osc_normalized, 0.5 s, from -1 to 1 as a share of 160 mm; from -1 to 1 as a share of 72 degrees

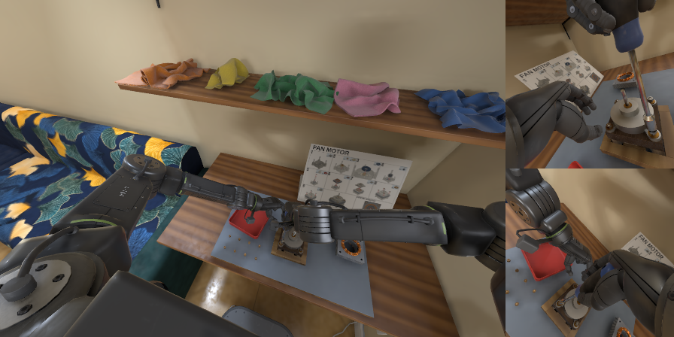R 404 11 250, -8 8 -99, 97 25 -5, 19, tips 12 22 104, 20 52 105, 5 56 105, -8 36 47, -18 35 43. L 479 36 138, -3 -45 -89, -64 70 -33, 26, tips 12 -20 104, 20 -59 106, 5 -58 105, -8 -34 55, -18 -33 50. Base. Camera 131 27 753, 66 23 -71, 33 -94 0

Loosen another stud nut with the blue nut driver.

[-0.017, 0.015, -0.035, 0.002, 0.002, 0.056, 0.89, 0.000, 0.000, 0.000, 0.000, 0.000, 0.000, 0.000, 0.000, 0.000, 0.000, 0.000, 0.000, 0.000, 0.000, 0.000, 0.000, 0.000, 0.000, 0.000, 0.000, 0.000, 0.36, 0.000, 0.000, 0.000, 0.000, 0.000, 0.000, 0.000, 0.000, 0.000, 0.000, 0.000, 0.000, 0.000, 0.000, 0.000, 0.000, 0.000, 0.000]
